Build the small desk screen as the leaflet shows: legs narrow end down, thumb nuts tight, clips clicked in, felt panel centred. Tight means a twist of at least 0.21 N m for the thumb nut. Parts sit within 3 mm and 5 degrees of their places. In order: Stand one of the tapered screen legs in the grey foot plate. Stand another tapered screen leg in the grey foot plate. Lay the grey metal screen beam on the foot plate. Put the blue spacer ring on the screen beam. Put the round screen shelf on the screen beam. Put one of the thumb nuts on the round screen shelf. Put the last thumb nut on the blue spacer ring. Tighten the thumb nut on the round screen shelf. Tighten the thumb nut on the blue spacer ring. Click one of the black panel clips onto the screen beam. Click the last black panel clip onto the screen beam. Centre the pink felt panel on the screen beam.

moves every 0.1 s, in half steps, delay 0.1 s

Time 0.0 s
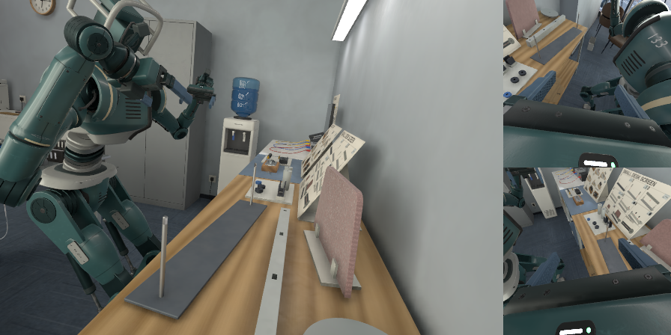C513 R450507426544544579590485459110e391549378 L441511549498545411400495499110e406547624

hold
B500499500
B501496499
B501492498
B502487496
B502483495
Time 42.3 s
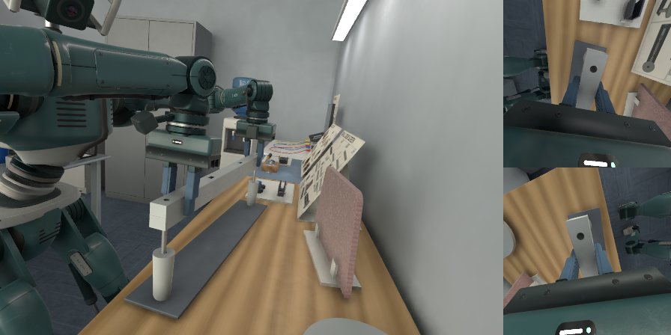C513 R474550362498600493404500529028e428501308 L504551465502600507596501471028e462505524

R501548498 L502546501
R500540500 L502538501
R500528500 L502526501
R500522500 L502520501
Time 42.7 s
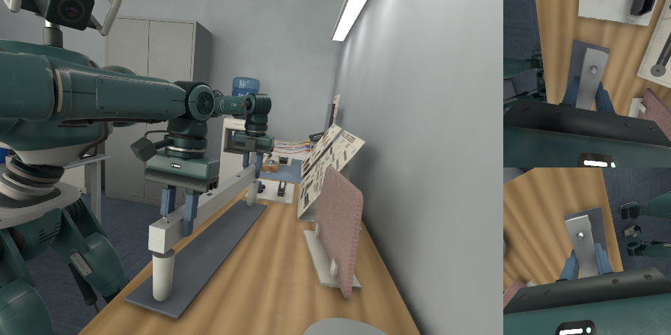C513 R474559362498600493404500529028e428505308 L504560465502600507596501471028e462509524

R500518500 L502518501
R500512500 L502510501
hold
hold
R498508499502496501522 L502502501500498500522
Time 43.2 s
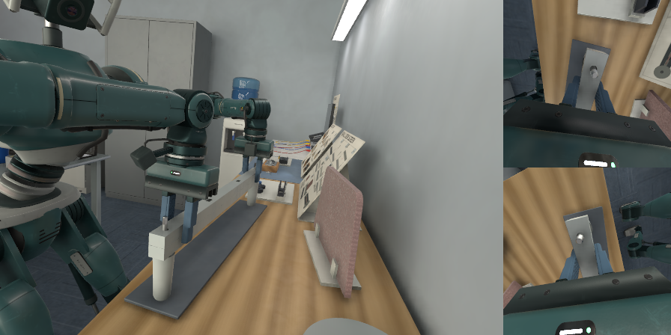C513 R474562362498600493404501529028e428506308 L504562465502600506596500471028e461510525

hold
hold
R502498501500500500500
hold
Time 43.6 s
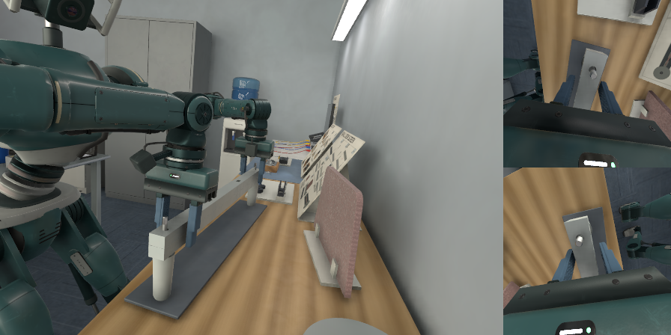C513 R474563362498600493404500528050e428507308 L504563465502600506596500472050e461510525

L498500499
R500490500 L498488499
R502470501 L498466499
R501454503 L499448497501500498494
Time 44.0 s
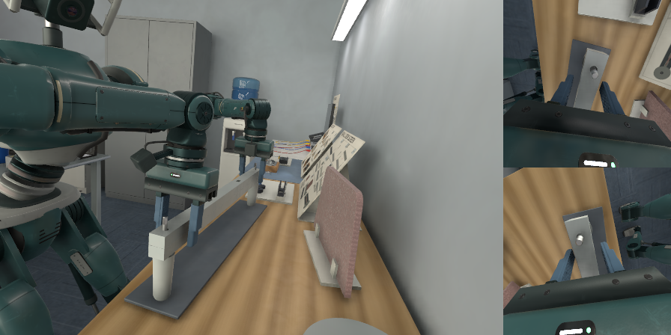C513 R474562362498600493404500528050e428506308 L504562465502600507596500472050e461510525

R501446503 L499438497499502497500
R499442491495492502500e500466504 L498440510498512493500
R495442473486476503500 L498444533497526484500
R491444450477460504500e486454497 L496458563496540475500
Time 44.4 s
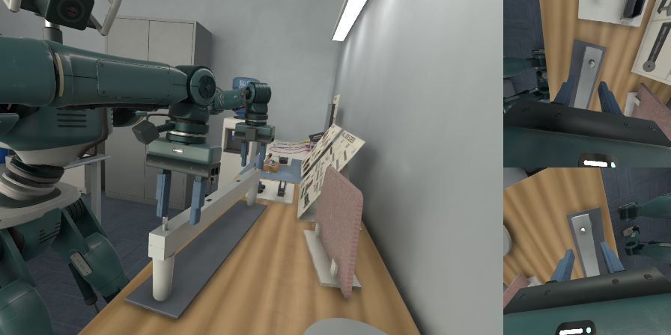C513 R474551362498600492404500526050e428501309 L504550466504600506595498469044e461506525

R487446425470448502500e466438487 L494476590498550470500
R487450410466442500500e452440480 L495494605502554467500
R489454409463438497500e441450474 L495506611504554465500
R492458414464438493500e435468469 L494516609509554463500
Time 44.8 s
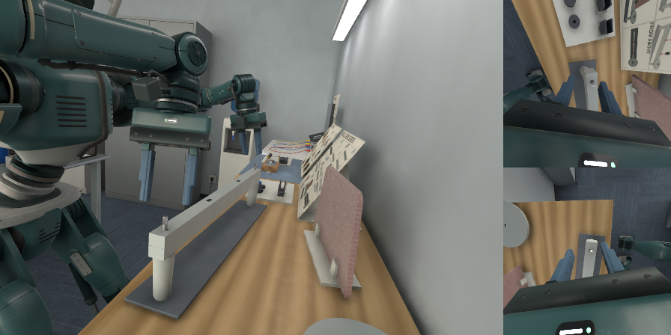C513 R472540348503596472400501491050e422490306 L503544483526596499576479439044e444506542

R495458417466438489500e425486461 L494522609514554463500
R496460419469440486500e414508455 L493528604516550461500
R498462420470442483500e400528452 L493532604519546460500
R496462418473442479500 L491536603523544462500
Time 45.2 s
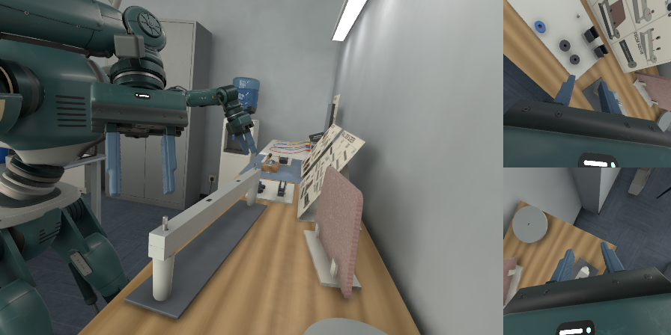C513 R470530328531584455417500444050e400489296 L502550508552585491536469412044e408509557

R496460418477442476500 L490540601525542462500
R496460418479444475500 L491542599527538463500e407494497
R496460419484446475500 L492548597529536462500e427500494
R496464430487454478500 L498550587528532464500
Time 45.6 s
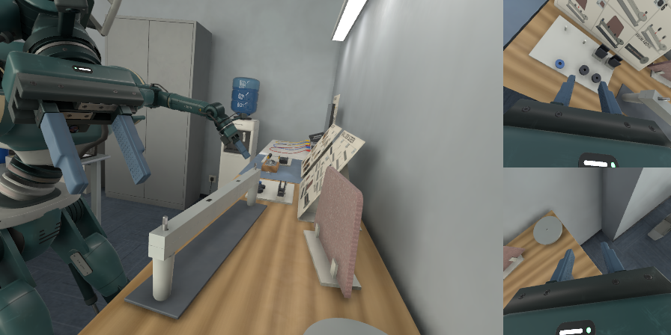C513 R469522310562568461447501415050e372505290 L500558529571570487500481402044e388508556

R496476454490468481500 L505550568526524469500
R501488475494480487500 L514546543520516480500
R500494487496488494500 L522536517512508490500
R500498494499494497500 L521526501
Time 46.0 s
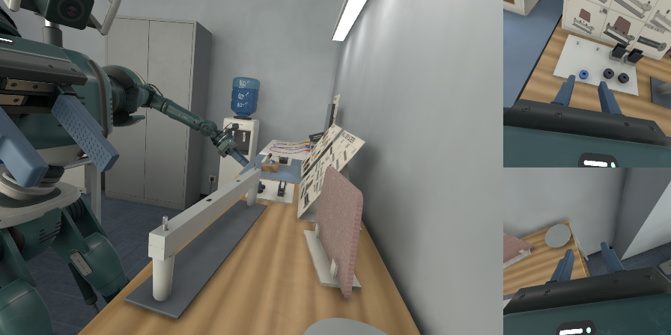C513 R468517301576558472465500406050e362512291 L500567541580558485483498401044e387508556

L514516497
L506508500
L502502501
hold
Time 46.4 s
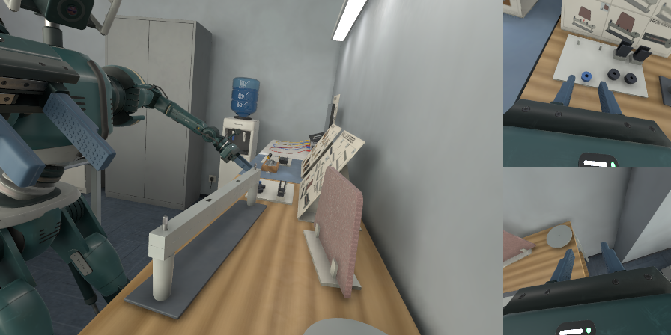C513 R468517301578557474468500405050e360513291 L503571541581557486482500402044e391508557

hold
L512514496
L524528494
L533534493
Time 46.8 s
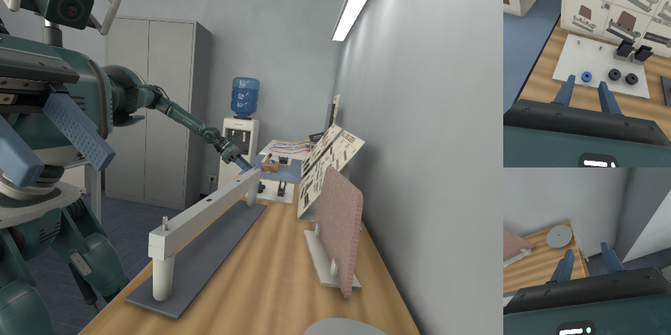C513 R468517301578557473467500405050e361513291 L505573541581557486482500402044e392508557

L533532493
L531528492
L529524496
L527520497
